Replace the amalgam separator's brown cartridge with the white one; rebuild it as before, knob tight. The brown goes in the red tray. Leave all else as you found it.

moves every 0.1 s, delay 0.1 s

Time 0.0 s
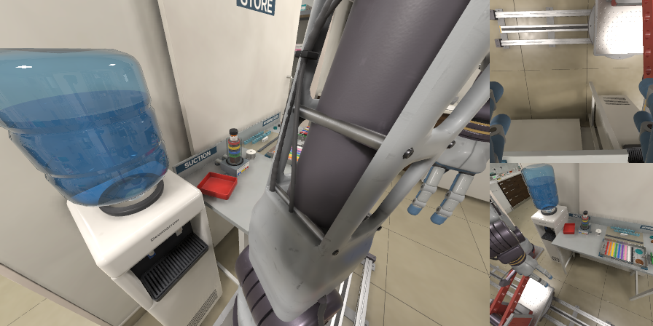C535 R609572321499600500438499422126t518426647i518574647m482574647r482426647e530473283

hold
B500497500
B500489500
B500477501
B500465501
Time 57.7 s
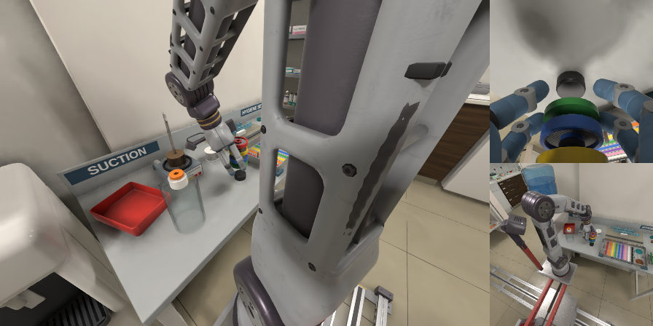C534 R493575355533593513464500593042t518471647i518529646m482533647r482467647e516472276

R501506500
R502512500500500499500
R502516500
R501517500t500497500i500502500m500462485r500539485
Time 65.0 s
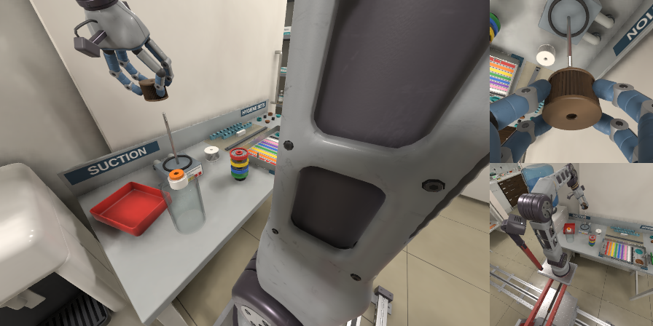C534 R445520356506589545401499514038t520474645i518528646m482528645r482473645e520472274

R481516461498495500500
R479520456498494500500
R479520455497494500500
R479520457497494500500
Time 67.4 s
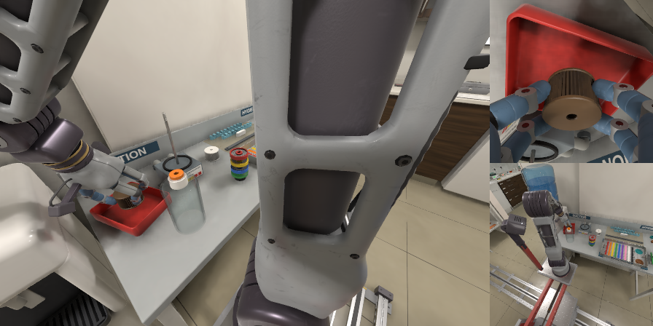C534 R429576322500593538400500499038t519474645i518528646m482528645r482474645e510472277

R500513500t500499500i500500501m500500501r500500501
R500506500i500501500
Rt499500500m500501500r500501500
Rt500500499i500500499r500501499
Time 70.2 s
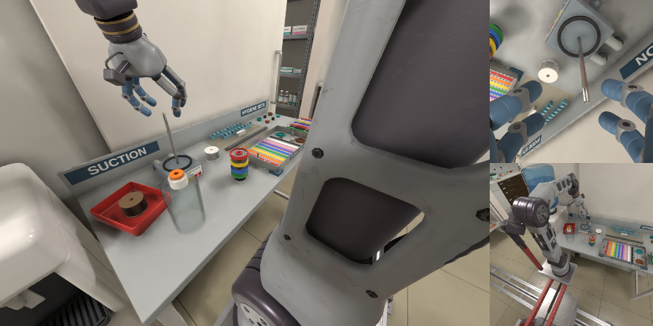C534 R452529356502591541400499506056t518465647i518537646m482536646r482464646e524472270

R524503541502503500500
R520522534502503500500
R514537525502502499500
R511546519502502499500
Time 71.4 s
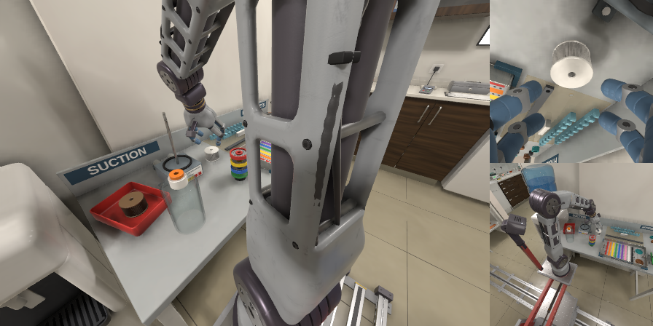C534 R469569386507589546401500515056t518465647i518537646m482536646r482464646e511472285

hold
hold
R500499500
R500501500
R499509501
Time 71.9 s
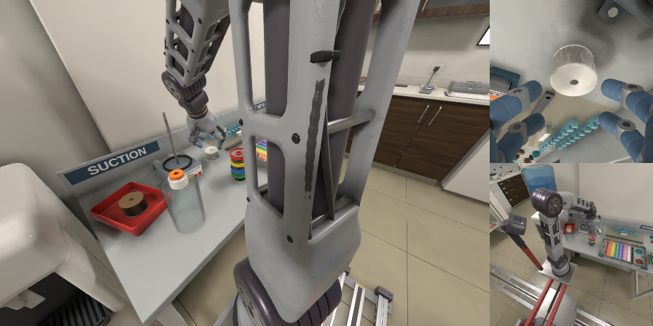C534 R470572387507589545401500516056t518465647i518537646m482536646r482464646e510473286

R497517501
R497521501
R498521500t500502500i500499501m500499501r500501501
R500517500t500506500i500495501m500495501r500505501
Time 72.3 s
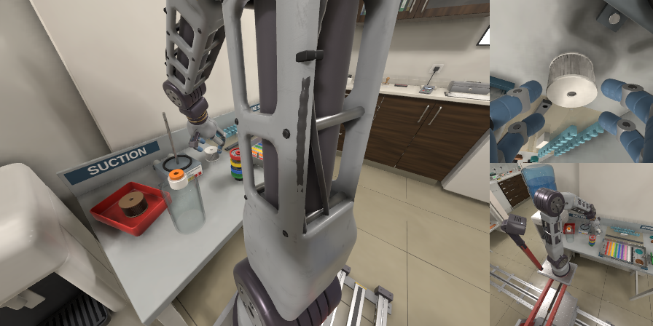C534 R469579387507589545401500516056t518465647i518537646m482536646r482464646e508473291

R500512500t500509499i500492500m500492500r500508500
Rt500511500i500489500m500489500r500511500
R500502500t500505500i500495500m500495500r500506500
Rt500501500i500498500m500498500r500501500
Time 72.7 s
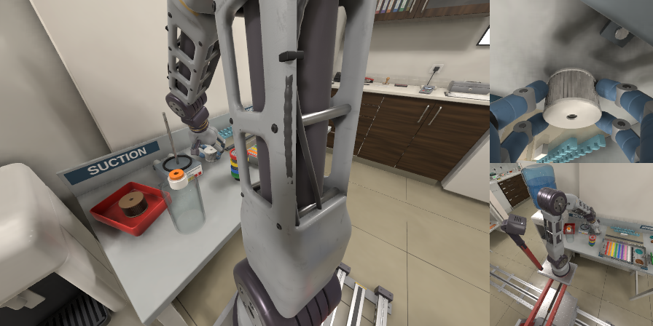C534 R469583387507589545401500516044t518471647i518531647m482531647r482470647e507474292

Rt500517494i500475492m500474491r500524492
R500499500t500532485i500454477m500454477r500545477
R500490500t500542476i500443463m500443462r500556463
R499479500i500445464m500445464r500554464
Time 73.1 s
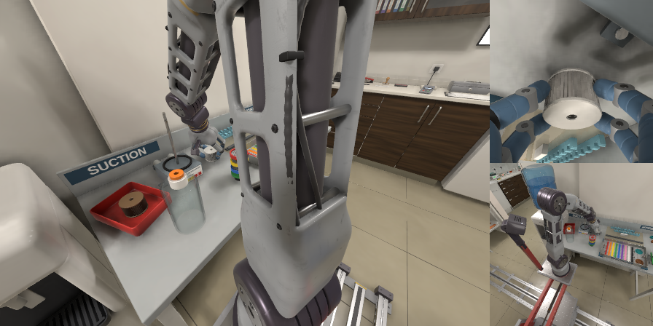C534 R469583387507589545401500516039t519474646i518528646m482528646r482473646e507473291

R497464497t499540478m500445465r500553466
R494454493t499539479r500552467
R492447489499500500500
R490447487
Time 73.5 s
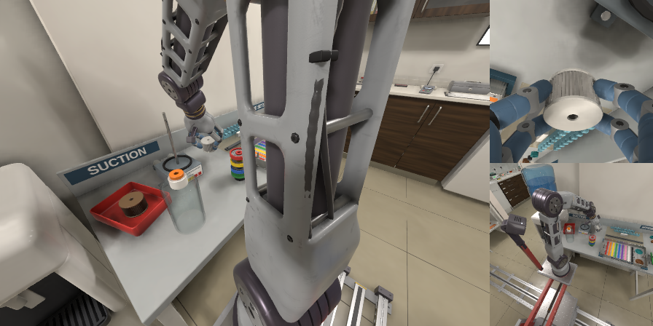C534 R468570386507589546401500516037t519475645i518528646m482528646r482474645e511472285

R489446486498500500500
R489447486
R488448485498500500500
R486449483
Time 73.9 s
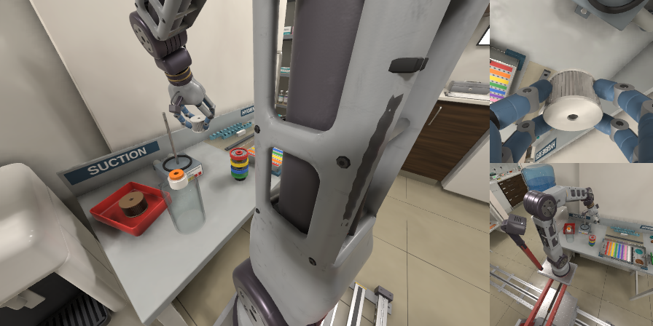C534 R463547380507590544401500516037t520475645i518528646m482528646r482474645e515472278

R482453478498500500500
R478458473
R475465469498501501500
R474471469
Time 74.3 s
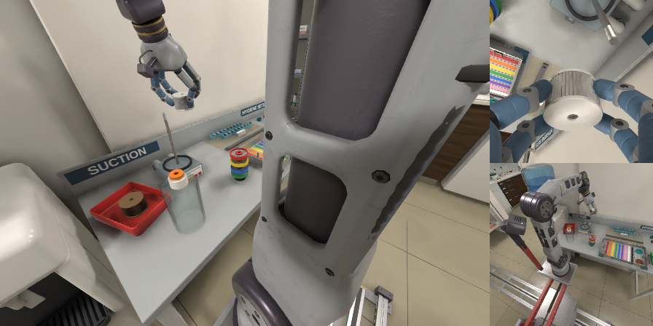C534 R456527371507591542401500516037t520475645i518528646m482528646r482474645e517472276

R479479475
R486486483499500500500
R493493491
hold
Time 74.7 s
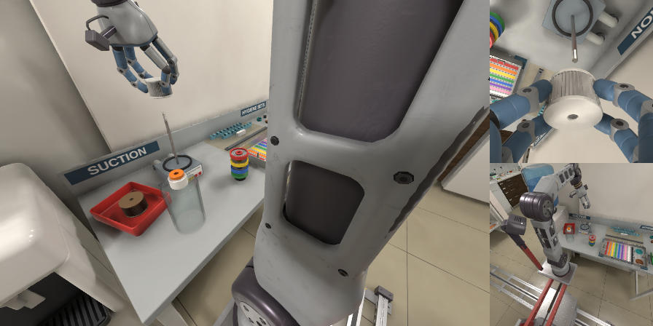C534 R447518360507591540401500516037t520475645i518528646m482528646r482474645e517472276

hold
hold
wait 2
R500501500
hold
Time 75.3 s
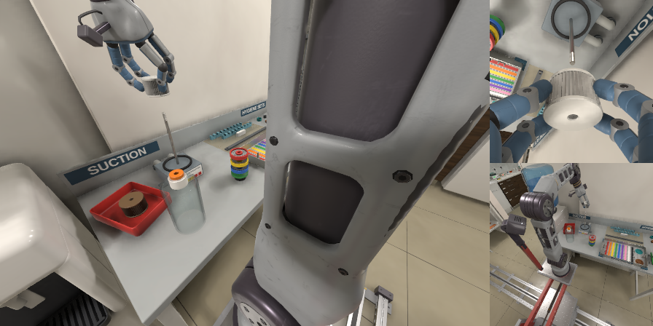C534 R447517359507591540401500516037t520475645i518528646m482528646r482474645e517472276

hold
hold
R500510501
R500520501499500500500i501445464m501445465r501552468
R500525501
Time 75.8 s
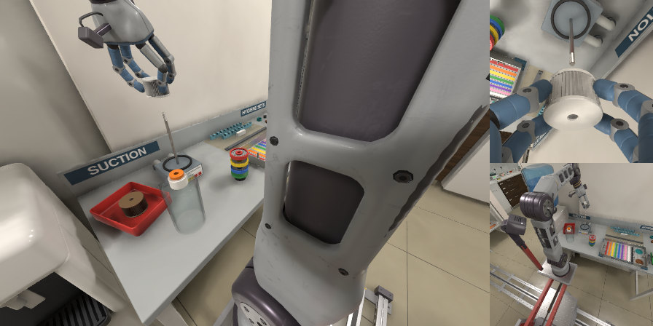C534 R447519359507591540401500516037t520475645i518528646m482528646r482474645e517472276

R500523500499500501500
R500518500
R500512500i501445464m501445465r501552468
R500513500i501445464m501445465r501552468
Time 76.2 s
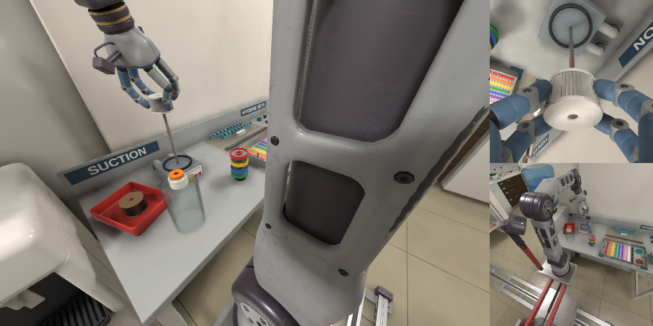C534 R447529360506592539401499516037t520475645i518528646m482528646r482474645e517472276

R500518500i501445464m501445465r501552468
R500530500i501445464m501445465r501552468
R500540500i501445464m501445465r501552468
R500546500i501445464m501445465r501552468
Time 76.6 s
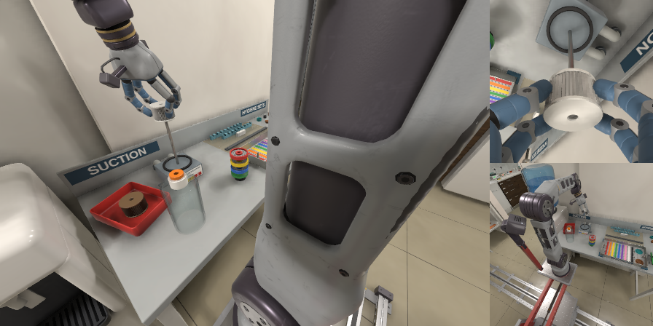C534 R447537360506592539401499516037t520475645i518528646m482528645r482474645e517472276

R500547500i501445464m501445465r502552468
R500547500i501445464m502445465r502552468
R501547500i502445464m502445465r502552468
R501546500i502445463m502445465r502552468
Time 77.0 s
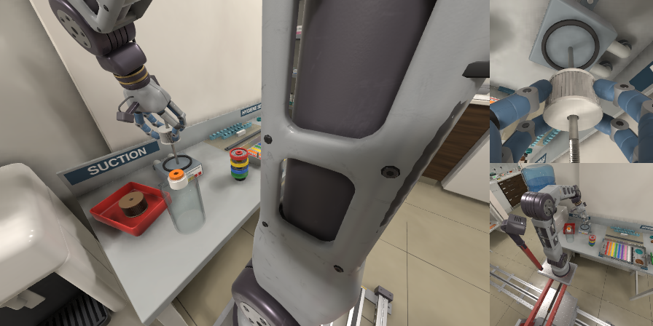C534 R447552360506592539401499516037t520475645i518528646m482528645r482474645e515472277

R500543500i502445463m502445465r502552468
R501534500i502445463m502445465r502552468
R501525500i502445463m502445465r502552468
R501518500i502445463m502445465r502552468
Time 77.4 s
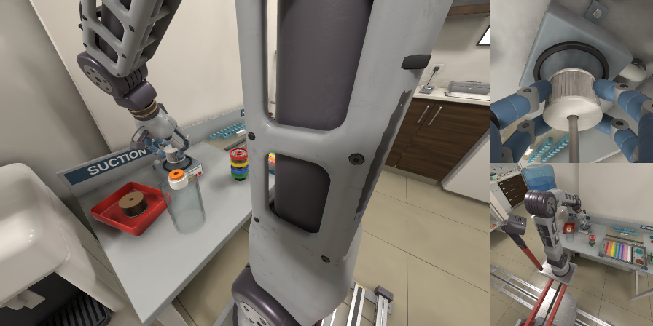C534 R447568359506592539401499516037t520475645i518528646m482528645r482474645e511472281

R500515500i502445463m502445465r502552468
R500510500i502445463m502445465r502552468
Ri502445463m502445465r502552468
R501506500t498539479i502445464m502445466r502552469
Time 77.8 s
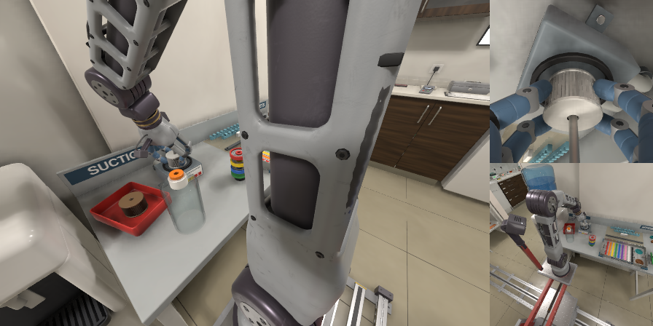C534 R447571359506592539401499516037t520475645i518528646m482528645r482474645e510472281

Ri502445463m502445465r502552468
Rt499530486i502455476m502455477r502542479
R500503500t500511497i501482496m501482496r501516496
R500501500t501500500i500500501m500499500r500500501
R501501500t500499500m500500501
Ri500500499m500500499r500500499
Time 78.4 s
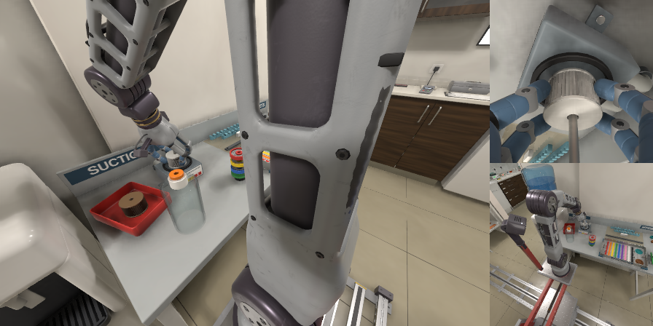C534 R447571359506592539401499516041t520473646i518530647m482530646r482472646e510472281

Rt500500499i500500499m500499499r500500499
R500501501t500498499i500501499m500501499r500498499
Rt500492500i500505500m500505500r500493500
Rt499491501i500506500m500506500r500492500
Rm500505501r500494501
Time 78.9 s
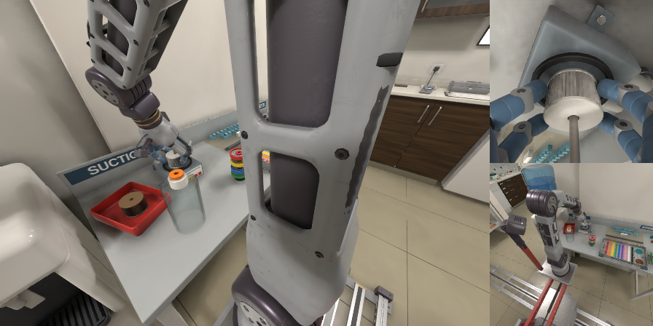C534 R447571359506592539401499516050t520468645i518534646m482534646r482468645e510472281

R500499500t499498501i500502500m500501501
R500495500i500500501
R500488499
R500479499i500499500
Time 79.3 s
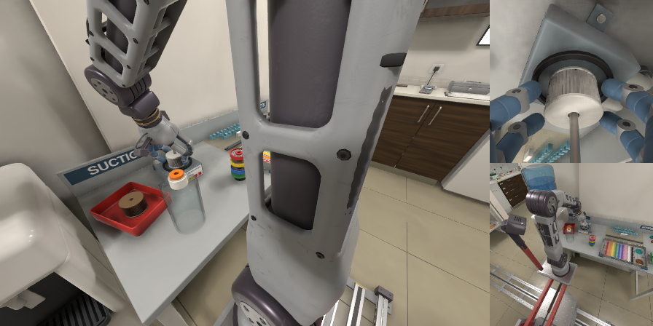C534 R447569359506592539401499516057t518464646i518537647m482536647r482464646e511472281

R500471497i500499500
R498466490500501500500
R497463484500503500500t500498500i500502500m500502500r500499500
R498457488500508500500t500494500i500505500m500505500r500495500
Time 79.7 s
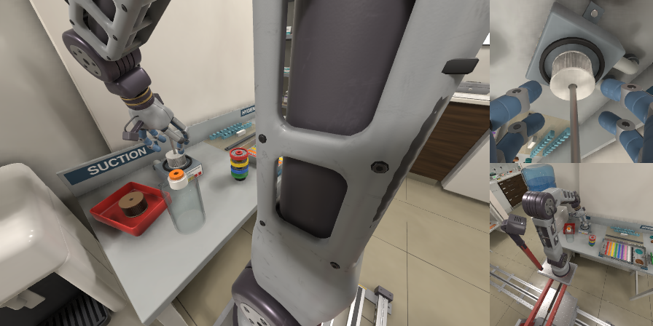C534 R446557357506592539402499517056t518464646i518536647m482536647r482464646e514472278

R499451495499512500500t500492500i500508500m500508500r500493500
R501449499499514500500
R505450500499515500500i500504500r500496500
R515459500499515500500
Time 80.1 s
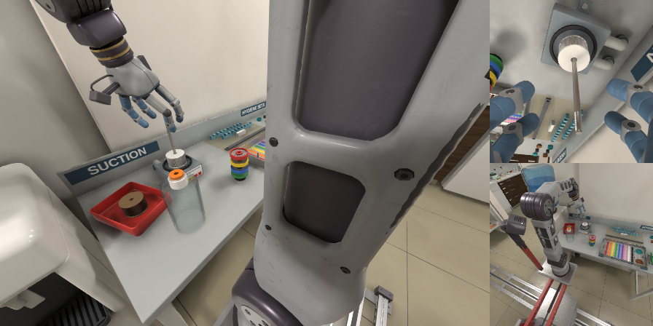C534 R447537354512592537406499534070t518457646i518543647m482543647r482458646e516472276

R526471499499516500500
R538486498500516500500
R545500497500516500500
R543518497500516500500
